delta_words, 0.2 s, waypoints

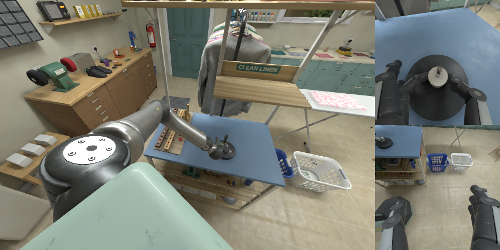R 596 434 -274, 22 73 64, 97 -11 -21, 126, tips 0 -75 145, 23 74 147, 0 74 147, -23 74 147. L 256 723 492, 47 65 59, 78 1 -63, 30, tips 0 25 145, 23 -78 145, 0 -22 146, -23 -78 145. Base. Head 42 46. Camera 1614, 0 72 70, 100 0 0

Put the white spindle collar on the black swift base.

R right 0 tipaway 0 L down 2 close 16t500490497i500500500m500516495r500500500 B500500500 E500500
